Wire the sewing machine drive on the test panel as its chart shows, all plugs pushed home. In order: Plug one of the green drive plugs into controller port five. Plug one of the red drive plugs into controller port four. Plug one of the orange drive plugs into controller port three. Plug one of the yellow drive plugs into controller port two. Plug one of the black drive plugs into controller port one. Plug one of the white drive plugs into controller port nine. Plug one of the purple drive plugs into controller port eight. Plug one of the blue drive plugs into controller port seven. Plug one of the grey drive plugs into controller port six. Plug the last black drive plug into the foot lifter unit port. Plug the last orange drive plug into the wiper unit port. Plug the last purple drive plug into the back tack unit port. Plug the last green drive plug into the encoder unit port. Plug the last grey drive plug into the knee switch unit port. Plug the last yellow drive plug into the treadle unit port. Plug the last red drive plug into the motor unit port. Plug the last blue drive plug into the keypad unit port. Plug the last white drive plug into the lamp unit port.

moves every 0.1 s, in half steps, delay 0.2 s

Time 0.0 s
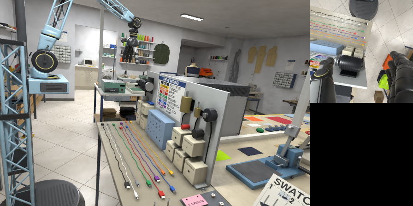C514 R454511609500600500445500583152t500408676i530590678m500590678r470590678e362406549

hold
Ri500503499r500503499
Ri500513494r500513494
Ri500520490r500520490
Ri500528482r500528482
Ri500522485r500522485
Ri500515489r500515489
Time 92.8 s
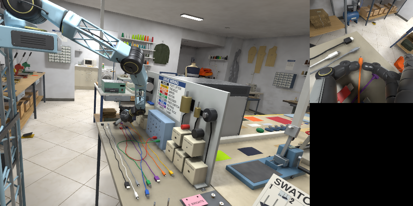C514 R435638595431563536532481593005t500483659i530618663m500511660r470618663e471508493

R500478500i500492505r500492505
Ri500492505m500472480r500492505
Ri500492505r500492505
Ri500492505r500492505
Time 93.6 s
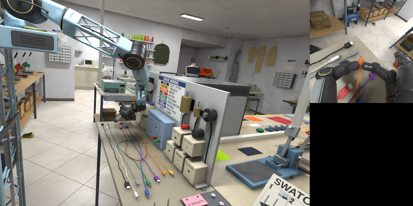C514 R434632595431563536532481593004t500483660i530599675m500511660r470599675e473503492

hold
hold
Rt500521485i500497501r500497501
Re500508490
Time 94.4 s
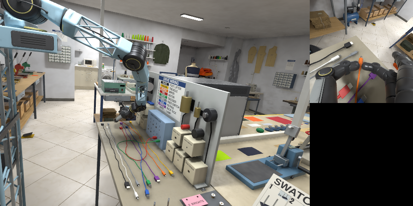C514 R435632595431563536532481593004t500483660i530595676m500511660r470595676e473504490

R508488494503518500500
R510484490503526500500e514496436
R514480488504534499500
R514478488506538498500
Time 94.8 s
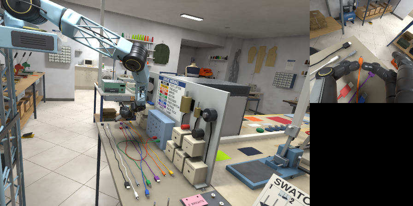C514 R436630594435563542539481590004t500483660i530595676m500511660r470595676e474505485

R514478488506540498500
R514476488506542498500
R515476487503542498500m500473481
R517476486503542498500
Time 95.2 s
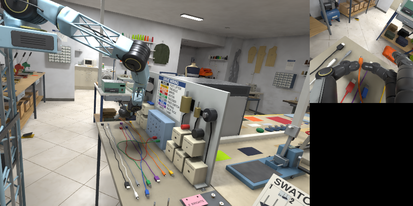C514 R439626593449562560561477576004t500483660i530595676m500511660r470595676e477504469

R517476486505542497500
R515478487505542497500
R514476488505542497500
R513478491504540495500
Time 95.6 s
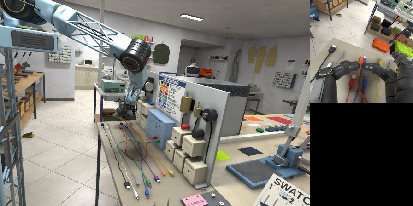C514 R443621590470561573580474554004t500483660i530595676m500511660r470595676e478503454

R512480489504540495500e490518461
R514480488504542495500e496506476
R517482483502542496500e499500491
R521486478501542494500e500496497
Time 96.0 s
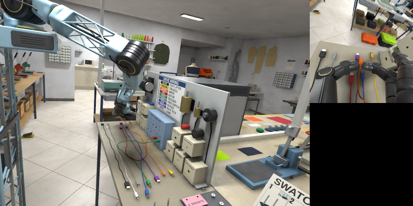C514 R446617588494560580591471529004t500483660i530595676m500511660r470595676e476506444

R524492471501542494500e500500500
R526496465503542493500e500504503
R529504458501542494500e500506507
R533506453501542494500e501504512
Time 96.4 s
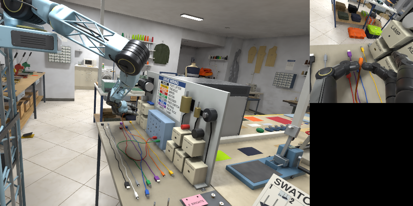C514 R451614583519559579595468501004t500483660i530595676m500511660r470595676e476506442

R533508450500542493500e500506517
R533508450500542493500e500506524
R532510451498542494500e501506529
R535510452498542494500e501506536
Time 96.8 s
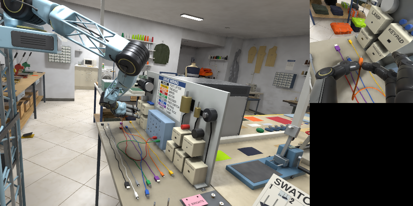C514 R459615573543557571590464474004t500483660i530595676m500511660r470595676e476507443

R536508453497542495500e500506539
R536508450495542493500e501506543
R536508450495542493500t500521483m500473482e496518529
R537510452495542493500e495516535
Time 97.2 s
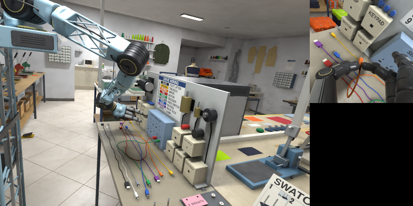C514 R466616563562556555578462450004t500483660i530595676m500511660r470595676e476507449

R537510452497544495500e496514537
R537508455497544495500e498504550
R537510455495544496500e499504544
R538508454494542495500e499500547
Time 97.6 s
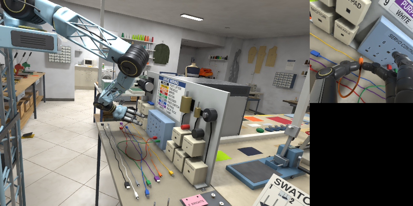C514 R474618552577554534559459431005t500484659i530595676m500511661r470595676e476509455

R543514450495540496500e500502534
R552518449495534496500
R562528452496520498500t500520485m500471479
R563536461498502501500
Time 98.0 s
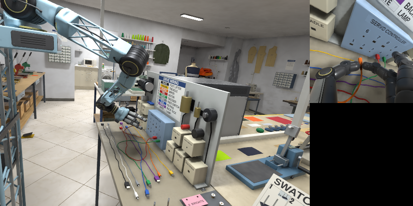C514 R483620542585552510537456418004t500484658i530595676m500512662r470595676e476509462

R560538471501486502500t500519487m500470478
R556538476501478502500
R549530486501480502500
R541516496501488502500
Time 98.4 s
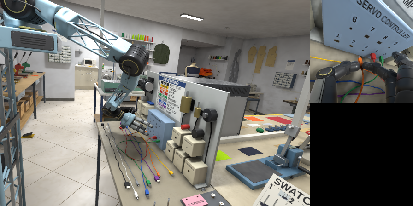C514 R495627535585552510537455419004t500485658i530595676m500512663r470595676e476508458

R527506503t500518487m500469476
hold
hold
hold
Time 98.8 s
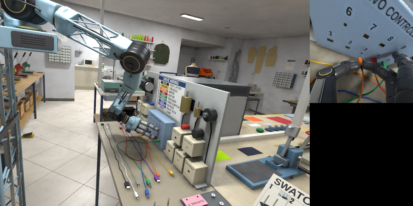C514 R502630534584553516543455422004t500485658i530595676m500512663r470595676e477505456

hold
hold
hold
R500500500
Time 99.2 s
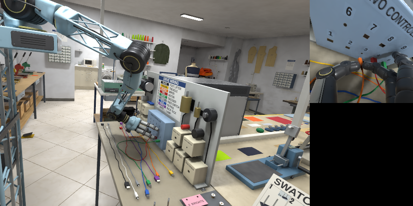C514 R502630534583553516543455422004t500485658i530595676m500512663r470595676e477505456

hold
R498502501
hold
R498500501
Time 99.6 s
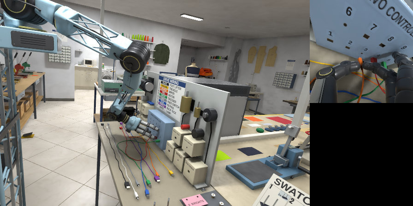C514 R502630534583553516543455422004t500485658i530595676m500512663r470595676e477505456

Rt500518488m500469474
Rt500514492m500475482
Rt500505497m500491495
Rt500500499m500500501
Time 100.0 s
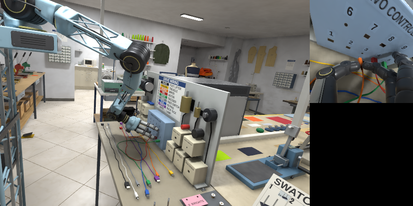C514 R502630534583553516543455422004t500485658i530595676m500512663r470595676e477505456

R502500499t500499499m500501500
Rm500502500
Rt500498500
Rt500496500i500512494m500505499r500512494
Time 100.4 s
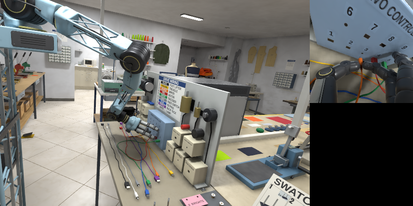C514 R502630534583553516543455422005t500484658i530595676m500512663r470595676e477505456

Rt500494500i500520489m500506498r500520489
Rt500491500i500521488m500508498r500520488
Rt500494500i500518488r500516489
Rt500497500i500512491m500504499r500512491
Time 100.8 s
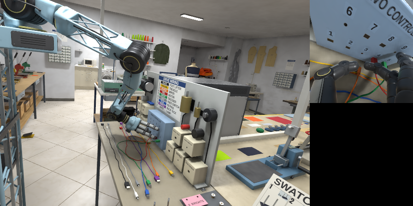C514 R502630534583553516543455422014t500480658i530608669m500517661r470608669e477505456

Ri500508493r500509493
hold
Rr500502498
Ri500504496
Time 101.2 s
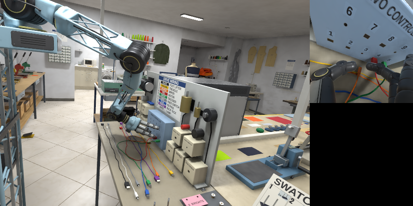C514 R502630534583553516543455422023t500476658i530622659m500522660r470623658e477505456

hold
R497498500r500502498
R492494496r500503497
R488490494
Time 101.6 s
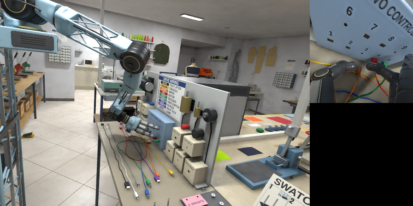C514 R502630534583553516543455422023t500476658i530622660m500522660r470622659e477505456

R489490495
Rr500504496
hold
hold
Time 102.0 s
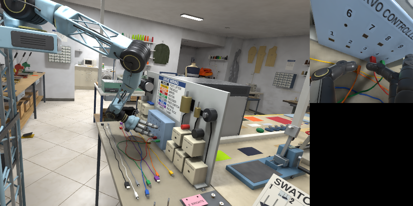C514 R500628533583553516544456422023t500476658i530622660m500522660r470622660e478504455

R499496498501504502500
R495490496505510504500
R493484493509518506500
R489480491510524508500e493514473
R488476489513530508500
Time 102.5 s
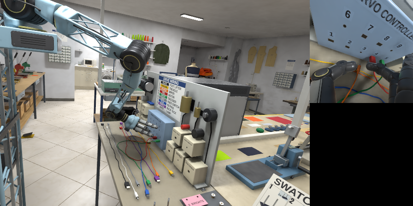C514 R500628533583554515542457420023t500476658i530622660m500522660r470622659e478504454

R489478488513534508500
R494492492516534509500e495514496
R500508493516534506500e498508518
R508526497516534506500e498510536
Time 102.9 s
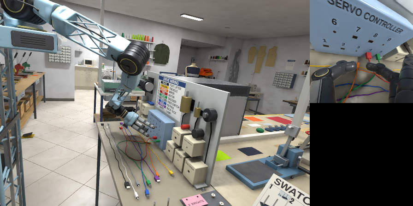C514 R498623530582558503527466410023t500476658i530622660m500522660r470622659e476507449

R512540499515534504500e496514539
R512542499513530505500e497512541
R509538499512526504500e499506540
R509526499508518501500e501498533
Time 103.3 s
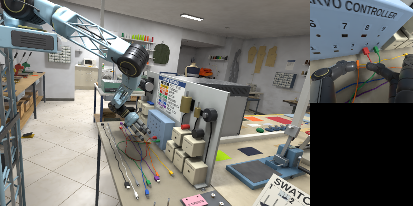C514 R499628529578561491506478403023t500476658i530622660m500522660r470622659e476509454

R506516498506512501500e501496526
R503506500e502494513
hold
hold
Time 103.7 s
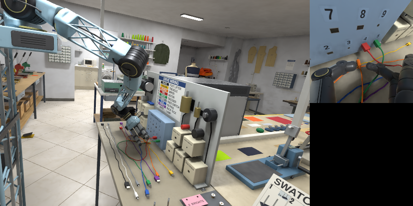C514 R501634529576563484492485401023t500476658i530622660m500522660r470622659e475510460

hold
R504512499
R509526499500502500500e499502523
R513538498e499498540
R513538498500502500500e497502534
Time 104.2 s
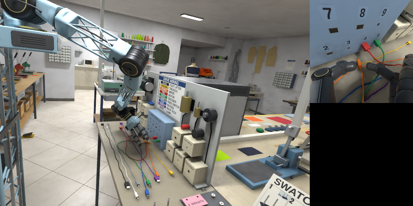C514 R501635529576564484492485401023t500476658i530622660m500522660r470622659e475510461

R508534497
R500526497
hold
hold
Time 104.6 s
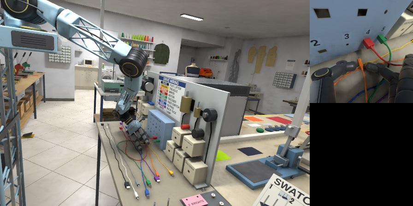C514 R503642529575563483490485402023t500476658i530622660m500522660r470622659e474511467

R500502500
hold
R498502501
Rt500499501r500505495
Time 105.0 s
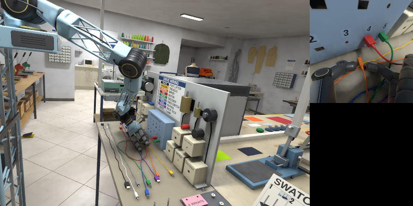C514 R503644528575564483490485402023t500476657i530622660m500522660r470622659e474512468

hold
Rr500506494
Rr500505496
Rr500504497
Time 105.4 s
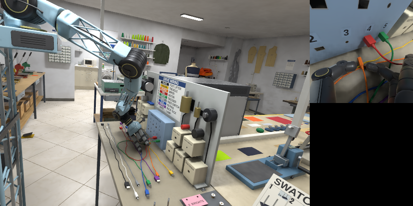C514 R503644529575564483490485402023t500476657i530622660m500522660r470623659e474512468

R500498500t500498501r500501499
R502494499r500499501
R502492499
hold
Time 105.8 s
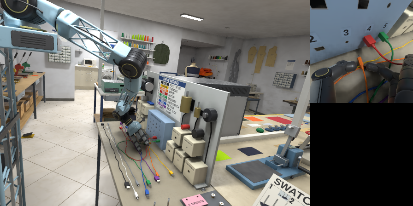C514 R503644529575564483490485402023t500476658i530622660m500522660r470626655e474512468

R500498497t500501500
Rt500501500
hold
Rt500502500i500503497m500498500
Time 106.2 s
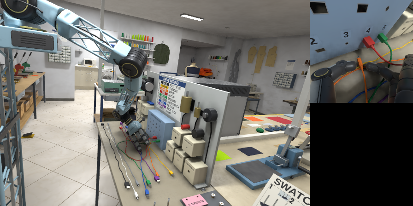C514 R503643528575564483490485402024t500475658i530622660m500522660r470624657e474512467

R501498502t500505500m500495500
hold
Rt500504500m500495500
Rt500504500m500495500
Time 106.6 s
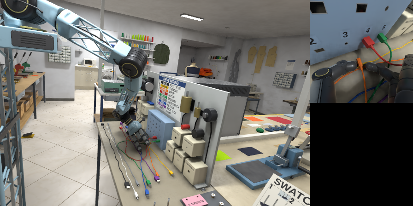C514 R503643528575564483490485402021t500477658i530621660m500521660r470625657e474512467

Rm500495500
Rt500504499m500495500
Rt500504499m500495500
Rt500504499m500495500
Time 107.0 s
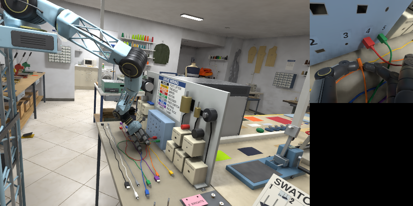C514 R504643528575564483490485402010t500482659i530621660m500515660r470625657e474511467

Rt500503498i500503497m500494497
Rt500509494i500500499m500484489r500496503
Rt500515489i500496503m500474480r500493506
Rt500517488i500494505m500472479r500490508
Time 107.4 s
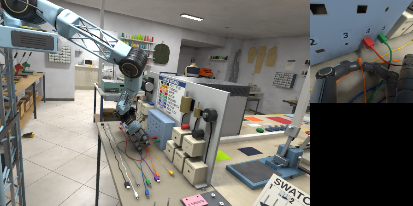C514 R504643528575564483490485402006t500483659i530621660m500512661r470625657e474511467

Rt500519487i500494504m500472480r500492506
Rt500520486i500496503m500472481r500493505
Ri500496502
R500502503t500521486i500494504m500472481r500496503
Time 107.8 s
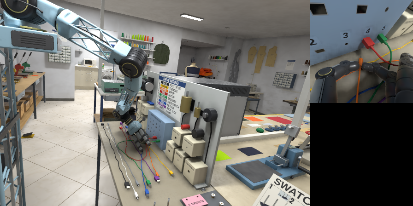C514 R504642528575564483490485402005t500483660i530613667m500511659r470614666e474511467

Ri500496503
Rt500521485i500494503
Ri500497501m500472480
R500500500t500522485i500499500
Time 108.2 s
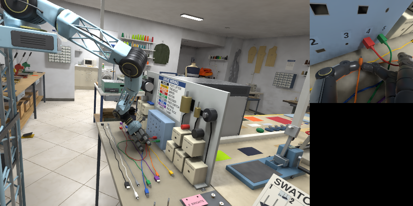C514 R503642528575564482490484402004t500483660i530607671m500510659r470611668e474511468

R500494500i500496502
R500484500i500494503
R500474500
R502466499
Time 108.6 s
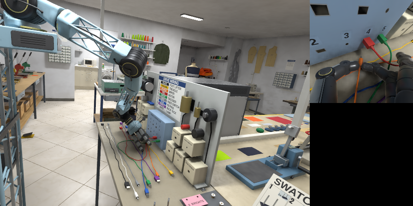C514 R503642528575564482490484402004t500483660i530604672m500510659r470611668e475511468

R502464499i500496501m500471480
R500464500
R500470500
R500480500
